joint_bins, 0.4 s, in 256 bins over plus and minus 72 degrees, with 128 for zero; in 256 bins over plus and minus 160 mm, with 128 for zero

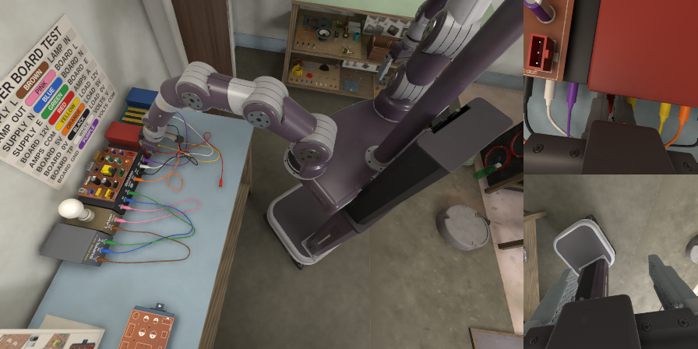R joints 52 -3 13 143 0 28 -31, 189 -354 226, 0 0 -100, -35 -94 0, 94. L joints 39 58 20 65 -12 13 17, 503 566 48, 30 30 -91, 71 -70 0, 11. Torso joints 759. Base. Camera -148 513 872, 35 -27 -90, -56 -83 4

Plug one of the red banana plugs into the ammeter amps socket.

127 128 128 128 128 128 129 255 128 132 125 123 131 132 125 1 128 128 128 128
